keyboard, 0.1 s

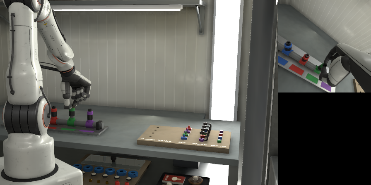R -292 380 1573, 0 100 0, 28 0 96, 7, tips 25 47 154, 25 85 157, 9 64 89, -14 61 80, -31 60 72. Base. Camera 472, 0 19 98, 100 -1 0

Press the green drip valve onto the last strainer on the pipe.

> x7
